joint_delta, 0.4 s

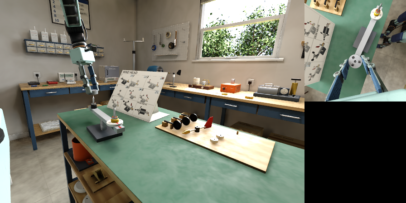R joints -44 48 24 70 -31 75 -52, 400 454 187, 13 -21 -97, -83 -56 1, 46. Torso joints 456. Base. Camera 122 -257 294, 68 70 -23, 72 -69 2

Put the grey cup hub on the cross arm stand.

R498504496507496490508491
